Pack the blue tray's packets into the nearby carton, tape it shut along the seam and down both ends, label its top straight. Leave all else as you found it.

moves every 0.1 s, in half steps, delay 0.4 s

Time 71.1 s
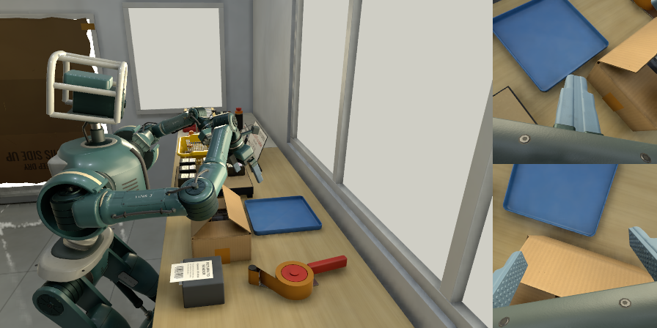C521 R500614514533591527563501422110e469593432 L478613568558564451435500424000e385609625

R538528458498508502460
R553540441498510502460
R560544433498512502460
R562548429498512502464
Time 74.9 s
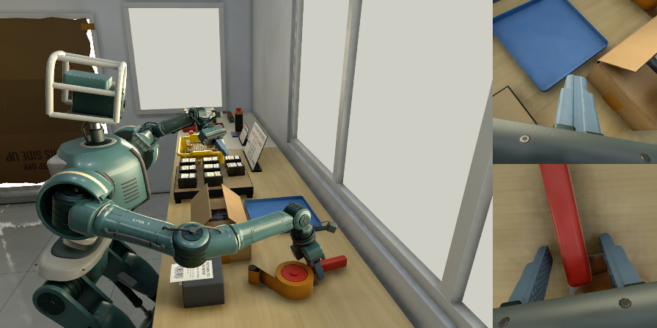C521 R550670457532594511532500405052e465616417 L478613568558564450435500424000e385609625

R500500500500498500460
R500500500500500500460
R500500500500502500460
R500500500500500500467
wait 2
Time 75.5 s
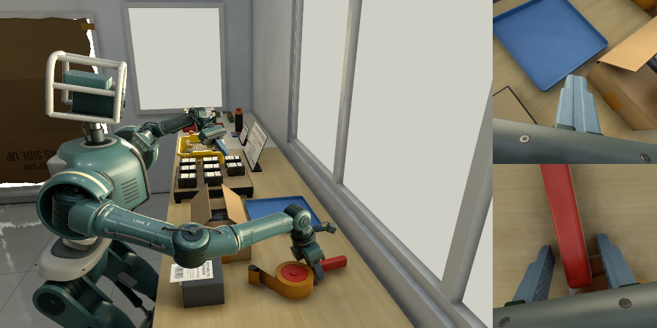C521 R550670457532594511533500406037e465616417 L478613568558564450435500424000e385609625

hold
hold
hold
R500476500
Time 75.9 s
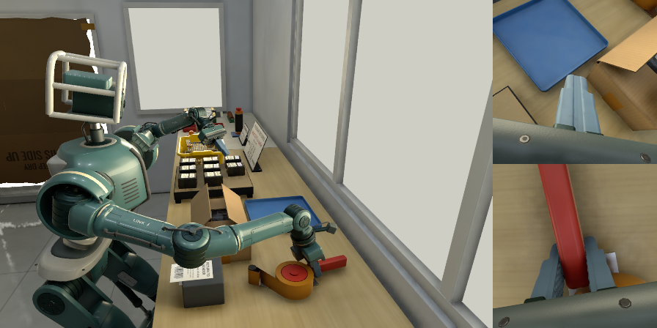C521 R550670457532594511533500405022e465616417 L478613568558564450435500424000e385609625

R500450500
R496422498
R490406499
R480400497
R470402496
R466406494
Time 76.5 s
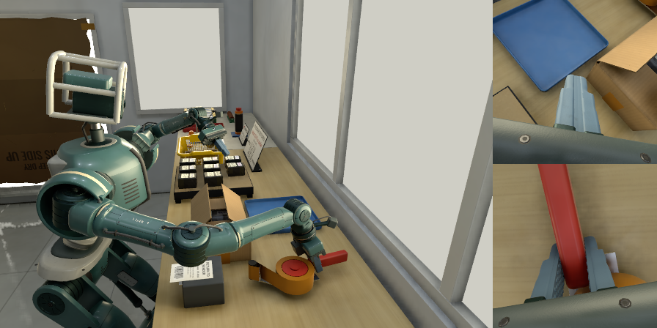C521 R550661457533594512533500405022e466612415 L478613568558564450435500424000e385609625

R464406494
R464408494
R464412494
R470428496
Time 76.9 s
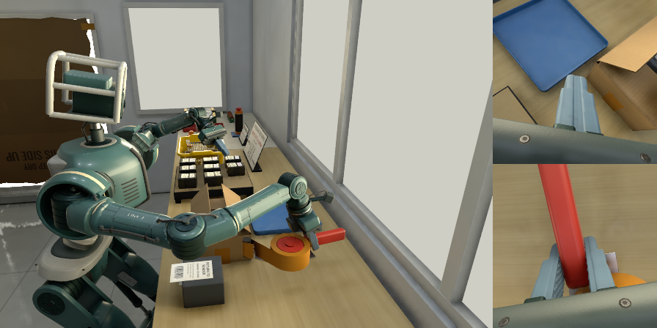C521 R544640456533594512533500405022e465603409 L478613568558564450435500424000e385609625

R478446497
R490470499
hold
R498498500
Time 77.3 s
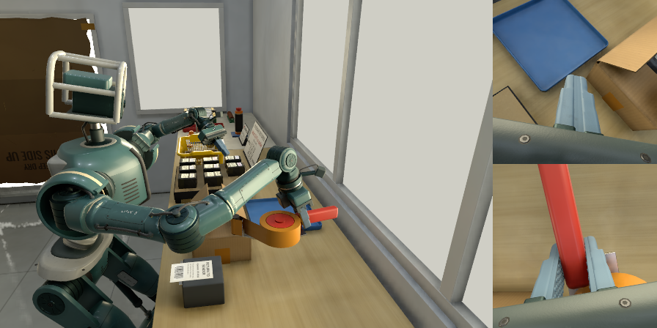C521 R537622455533594512533500405022e463596405 L478613568558564450435500424000e385609625

hold
hold
R500498500498502502500 B499502499
B497506496
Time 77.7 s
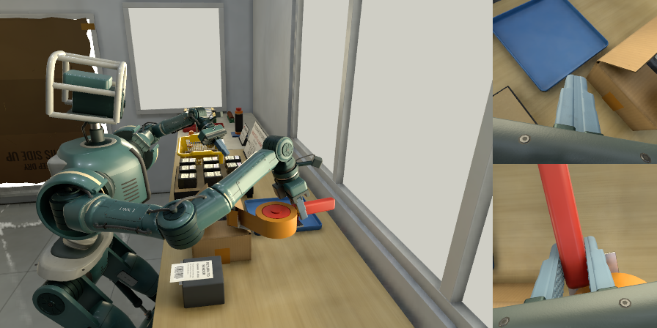C521 R536619455533594512533500406022e463594405 L478613568558565450435500424000e385609625

B496510494
B495514492
B494517489
B492521487
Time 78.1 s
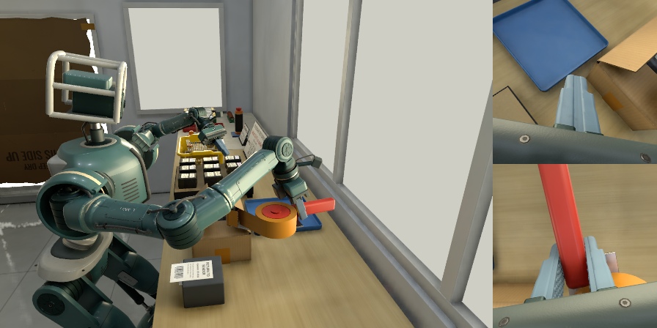C521 R535619455532594511532500405022e462594406 L478613568558565450435501424000e385609626

B490524485
B489527483
B489529481
B488532480
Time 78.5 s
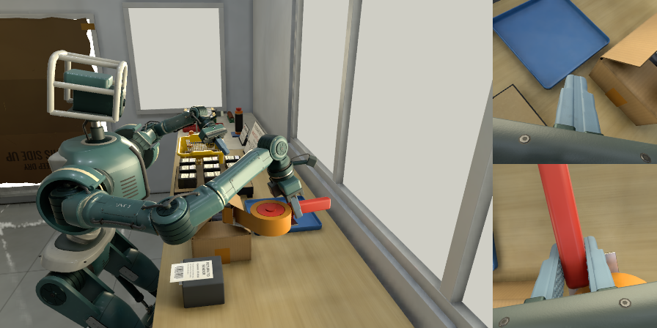C521 R532619457533594510529500404022e457594410 L478613572556565448432501426000e386609633

B487534479
B487536478
B486538477
B486539476
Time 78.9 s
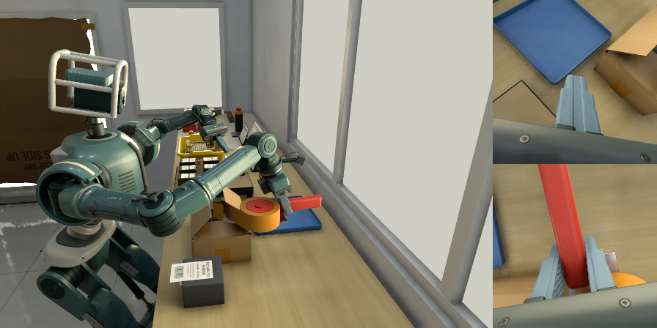C521 R525619462533594508523500403022e448594419 L477613579553565445428500430000e390609645

B486539476
B486538476
B485538476
B485537476
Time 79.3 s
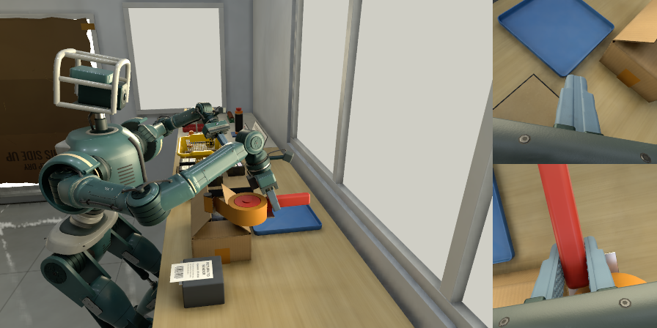C521 R517619468534594506516500401022e437594431 L478613589550565442424500435000e395609660

B486536477
B487535478
B488533480
B489531481
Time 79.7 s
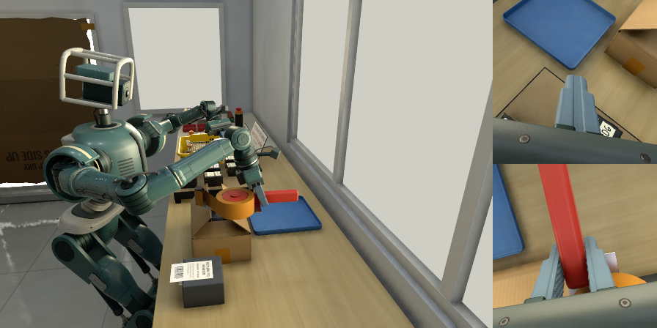C521 R509618475534594503509500400022e427594444 L478613598545564438419500441000e401609675

B490528483
B490525484
B491522486
B493518489
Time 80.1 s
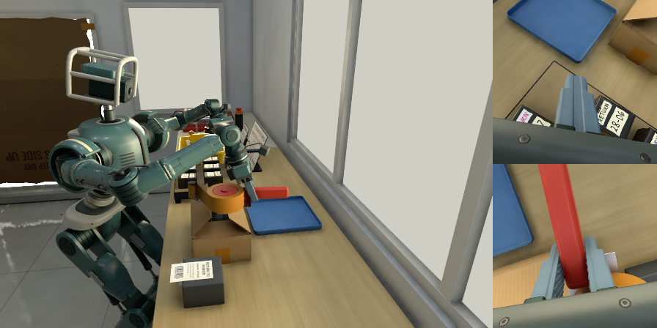C521 R503618482534594501503500400022e419594455 L480613607541564436416500446000e408609688

B495514491
B496511493
B497508495
hold
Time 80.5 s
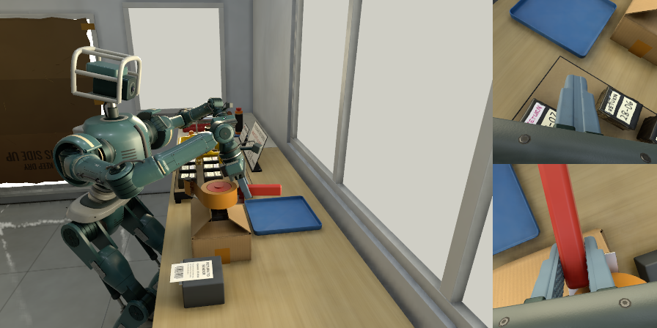C521 R498618487534594500499500400022e413594464 L481613612538564434413500450000e413609697

hold
hold
R500494472502504496500 L494504466500506500540
R501488444503508488500 L490508432500514500540
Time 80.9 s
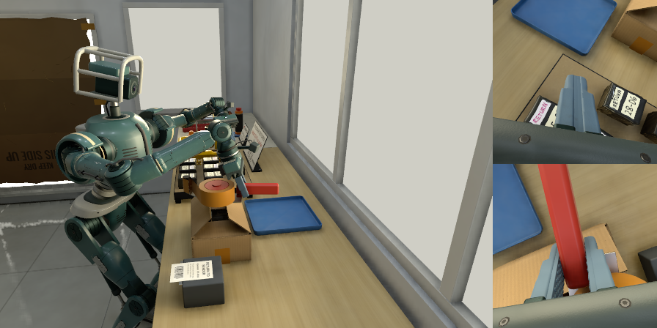C521 R497618488534594499497500400022e412594467 L482613614537564433413500451000e415609700

R499486412505510480500 L487510405500520500540
R498482396505512476500 L482510393498524500540
R496478388503514474500 L482510387498524498540
R494476388501512474500 L484512387498524500540
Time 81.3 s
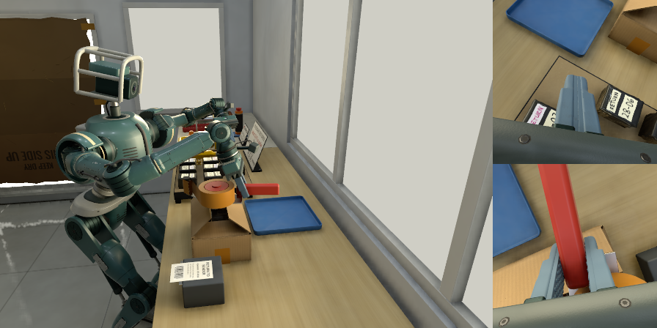C521 R498618482539592499494502400022e409595463 L481614607534565432410500456008e419605699

R490472390499510474500 L484514389498524500540e583438439
R486470393497510474500 L482512389498524500535e580440430
R483466401492508470500 L482510389498524498500e578448420
R483464411488506469500 L484512387498524498500e575460410
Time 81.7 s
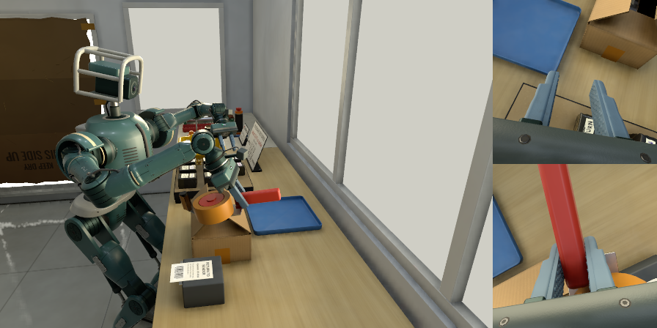C521 R497614459557582497486506401022e397598454 L478616583521564426404500472044e436593691

R486460423486504469500 L484510389496524500500e569470404
R486458435486500467500 L484510389496524500500
R490456455484496467500 L486512389498524498500
R495460474482494469500 L484512391498522498500
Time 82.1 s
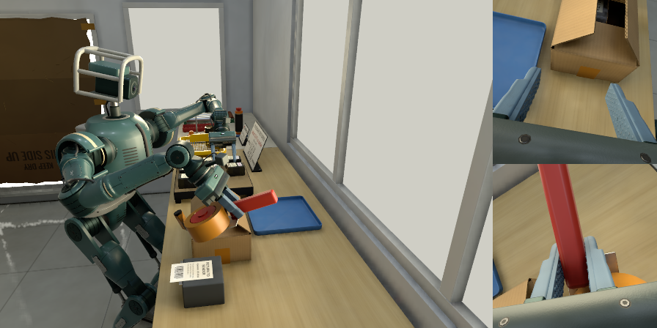C521 R494607437574567490482505402022e385601447 L474619558508563423400500490079e453581673

R500458500482490469500 L487508405498520500500
R501460518484486469500 L490506424498516500500
R500464534486484469500 L494502458
R498468544488484469500 L499500486
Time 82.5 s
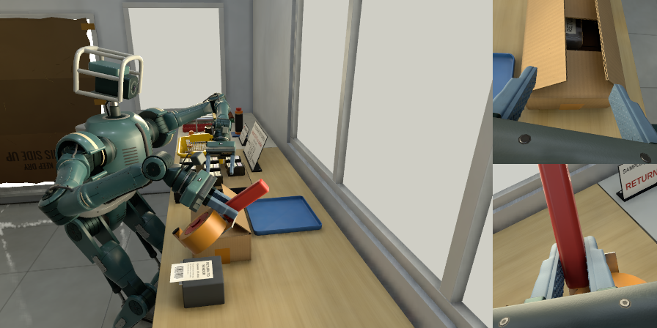C521 R493598426588544485484498401022e376604444 L470622534494562422400500508079e466579651

R493470550492482468500
R491472555494482468500
R487474553498482468500 L500500502500502500500
R485472555502482466500
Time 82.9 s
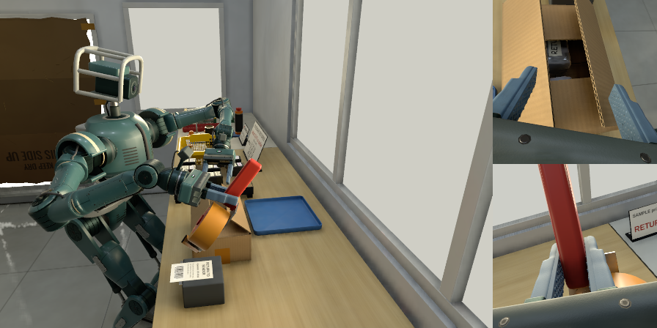C521 R493591432598520491493491401022e370608442 L469623524488562422401500515079e469582641

R483472555502482468500
R483474555502482470500
R483476555502484470500
R483484553502484468500
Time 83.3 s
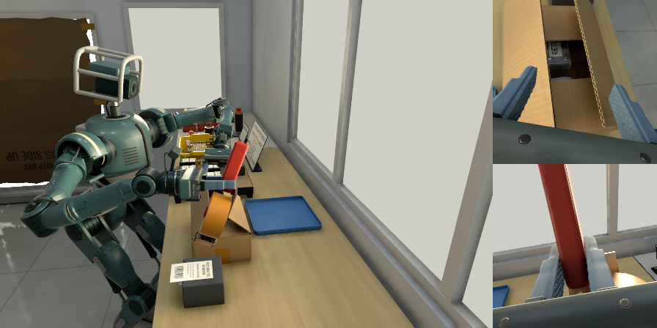C521 R490585443600495504504490401022e364612442 L469623524487562422401500516079e469582641

R484502543501490476500
R486518531501496488500
R489524525500498494500 L498498500
R495536520
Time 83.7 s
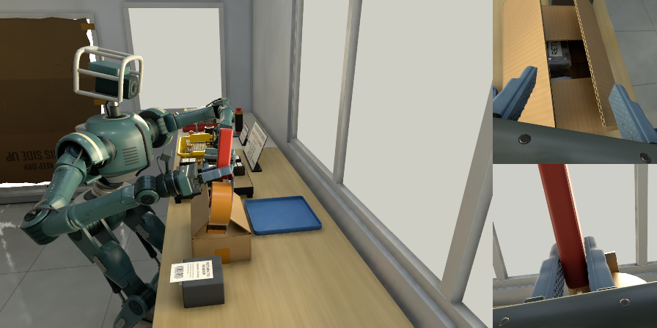C521 R487581455595472517515490402022e365624445 L469623524487562422401500516079e469582641

R501526512
R500508504
hold
hold
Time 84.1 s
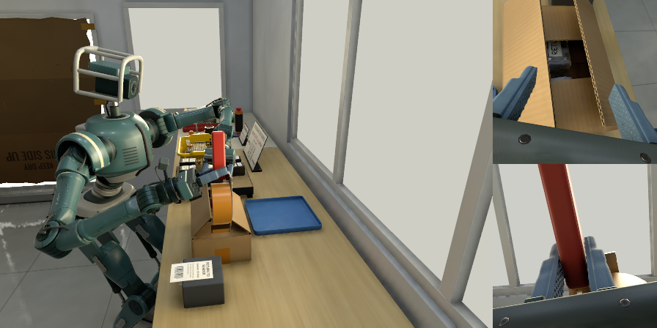C521 R484587460593467518516490402022e365635450 L469623524487562422401500516079e469582641

R500496502500500498500
R500496502
hold
L498500500
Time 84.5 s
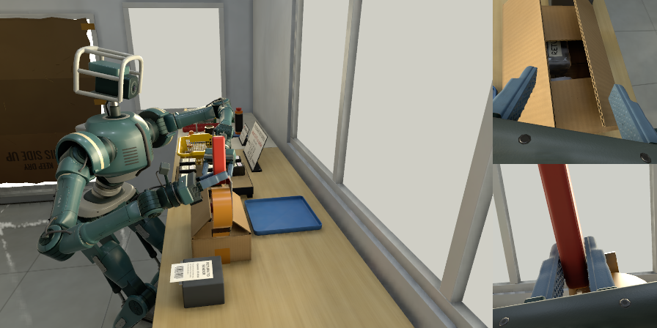C521 R484589461593467518516490402022e365637451 L469623524487562422401500516079e469582641

hold
hold
hold
R500498500 L498518502
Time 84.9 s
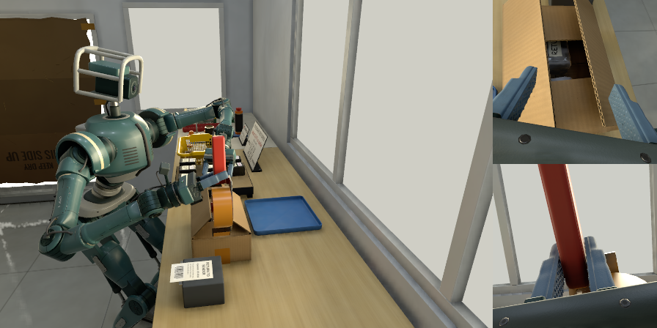C521 R484588461592466518516490402022e365638451 L469623524487562422401500516079e469582641

L498540502
L498552502
L498552502e504516496
L496554502e504514494
L496556502e504516496
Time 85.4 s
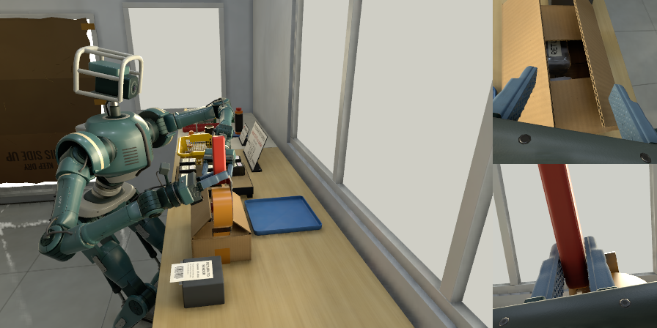C521 R484588461592466518516490402022e365638452 L469626524487562422401500516079e470584641

L498552502
L498546502
L498542502
L498538504
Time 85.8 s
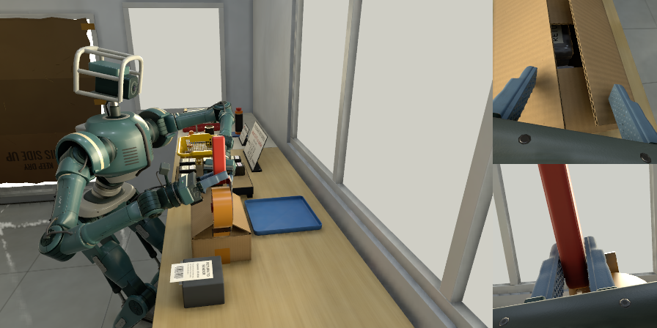C521 R484589461592466518516490402022e365638451 L469636524488561422401500516079e471587640

L498534508
L499534512
L499534518
L497534522
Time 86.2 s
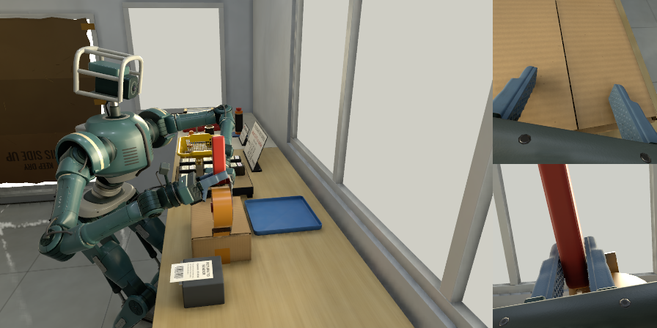C521 R484588461592466518516490402022e365638451 L468642524488560421401500515079e471590640

L495534526
L497532526
L497532522
L499532518
